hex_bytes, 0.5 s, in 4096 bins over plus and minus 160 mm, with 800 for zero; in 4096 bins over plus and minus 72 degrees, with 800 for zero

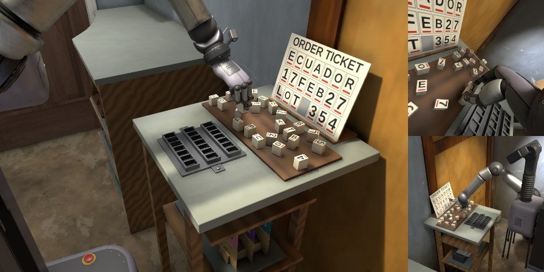R 84 382 710, 16 98 11, 57 -1 -82, 11, tips 13 22 105, 13 55 106, 5 37 56, -8 34 51. Base. Camera 1261, -1 55 83, 100 2 0

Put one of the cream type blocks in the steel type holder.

51559F7B78F27FE2CBFFF800800800800800800800800800800800800800800800
